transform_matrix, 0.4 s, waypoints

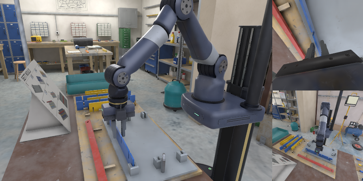R 559 161 60, 0 -1 -100, -100 -7 0, 22. Base. Camera 664 752 434, -26 -91 -32, -96 28 1
matrix: 0.074 -0.997 -0.001 0.559 -0.997 -0.074 -0.005 0.161 0.005 0.002 -1.000 0.060; gripper: 0.022
base: 0.000 0.000 0.000

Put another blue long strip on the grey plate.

matrix: 0.073 -0.997 0.000 0.559 -0.997 -0.073 -0.004 0.160 0.004 0.000 -1.000 0.083
